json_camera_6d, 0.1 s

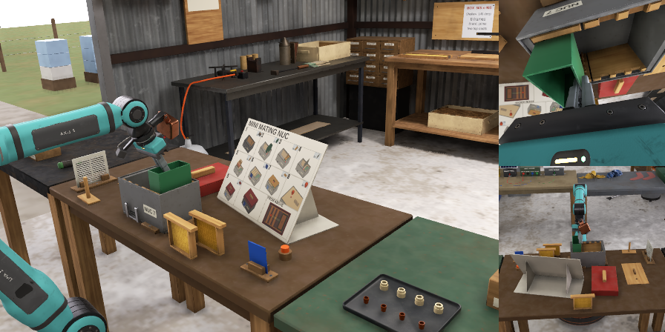R -263 11 1509, 35 74 57, -70 -20 69, 2. Base. Camera 673, -6 -94 -34
{"arm": {"position": [-0.263, 0.011, 1.509], "rotation": [-0.626, 0.641, -0.443, -0.696, -0.205, 0.688], "gripper": 0.002}, "base": [0.000, 0.000, 0.000]}

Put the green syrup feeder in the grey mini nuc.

{"arm": {"position": [-0.261, 0.046, 1.522], "rotation": [-0.626, 0.641, -0.443, -0.696, -0.204, 0.688], "gripper": 0.000}, "base": [0.000, 0.000, 0.000]}
